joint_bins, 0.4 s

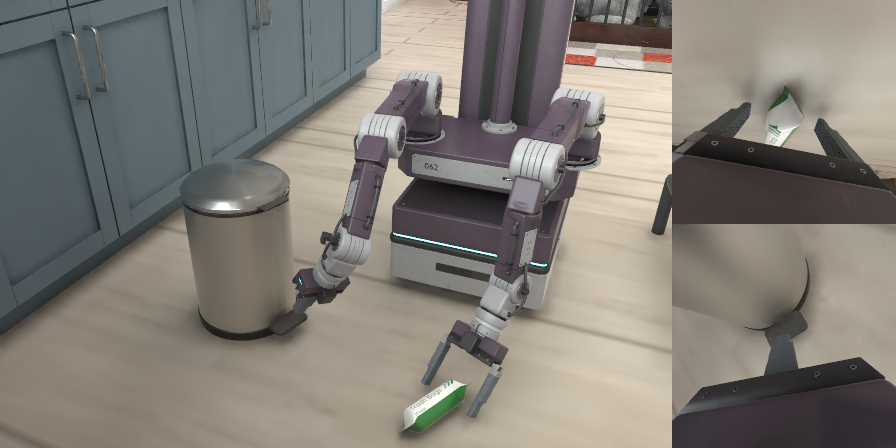R joints -3 84 54 -39 59 -23, 513 -304 101, -11 -54 -83, -80 55 -25, 0. L joints -8 86 86 -20 -32 4, 564 70 26, 58 -27 -77, 41 91 0, 110. Torso joints 19. Camera 1506 263 974, -78 -37 -50, -42 91 -2

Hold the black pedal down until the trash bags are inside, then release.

128 128 128 128 128 128 0 128 129 126 127 129 129 162 128
